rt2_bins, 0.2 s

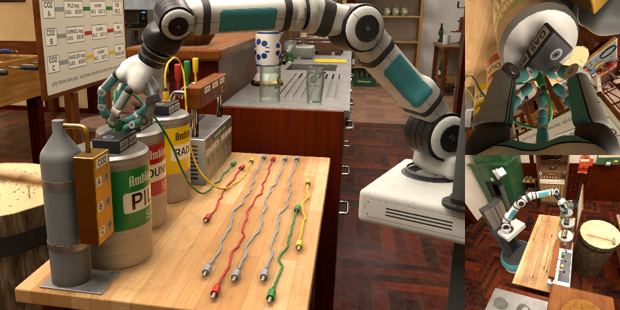R 577 563 310, 53 13 -84, 84 8 54, 42, tips 0 -27 147, 26 -8 146, 16 22 147, -18 26 147, -26 -9 147. Base. Camera -281 1355 547, 56 -79 -27, -82 -58 0

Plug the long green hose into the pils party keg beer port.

0 128 128 128 126 126 131 187 128 127 128 128 128 128 128 128 128 128 127 128 127 128 128 128 128 128
